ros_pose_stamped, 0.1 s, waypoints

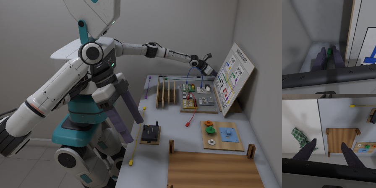R 344 -395 277, 43 -6 -90, 13 99 0, 89. L 749 582 22, 78 25 -57, 30 -95 0, 25. Base. Camera 489 -945 699, -18 86 -47, 98 18 -5
right_pose: {position: {x: 0.3436, y: -0.3953, z: 0.2767}, orientation: {x: 0.061, y: 0.973, z: -0.015, w: 0.221}}
right_gripper: {position: 0.0890}
left_pose: {position: {x: 0.7494, y: 0.5822, z: 0.0224}, orientation: {x: -0.876, y: -0.136, z: -0.458, w: 0.069}}
left_gripper: {position: 0.0249}
base: {forward: 0.0000, left: 0.0000, turn_left: 0.000}

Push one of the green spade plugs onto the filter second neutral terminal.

right_pose: {position: {x: 0.3434, y: -0.3957, z: 0.2766}, orientation: {x: 0.061, y: 0.973, z: -0.015, w: 0.220}}
left_pose: {position: {x: 0.7500, y: 0.5832, z: 0.0171}, orientation: {x: -0.875, y: -0.140, z: -0.458, w: 0.071}}
base: {forward: -0.0001, left: -0.0001, turn_left: 0.000}
